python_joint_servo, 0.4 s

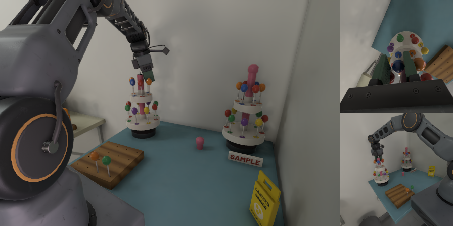R joints -27 41 65 -12 67 -108, 608 232 253, 22 -11 -97, -66 -75 -6, 29. Torso joints 514. Base. Camera 20 -264 385, 78 52 -36, 55 -84 -1
arm.servo_j([-0.464, 0.714, 1.126, -0.218, 1.161, -1.877])
arm.gripper.move(0.029)
torso.move(0.514)
base.move(0.000, 0.000, 0.000)

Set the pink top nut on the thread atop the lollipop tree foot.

arm.servo_j([-0.456, 0.707, 1.058, -0.204, 1.241, -1.887])
